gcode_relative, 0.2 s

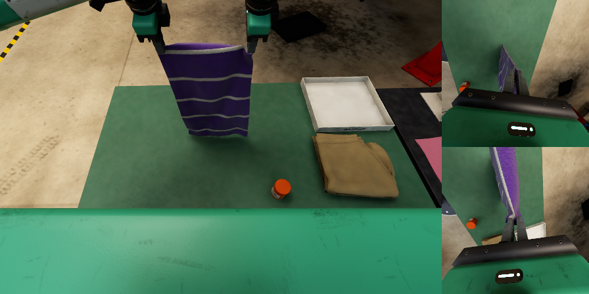R 641 -83 1252, 24 0 -97, 97 -1 24, 8. L 638 164 1252, 23 0 -97, 97 1 23, 6. Base. Head 0 60. Camera 124 0 1604, 49 0 -87, 0 -100 0

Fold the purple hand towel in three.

T1 G91 G1 X1.2 Y15.2 Z27.4 A0.0 B-1.3 C0.0 S5.3
T2 G91 G1 X1.7 Y15.5 Z26.6 A-0.1 B-1.3 C0.0 S7.4
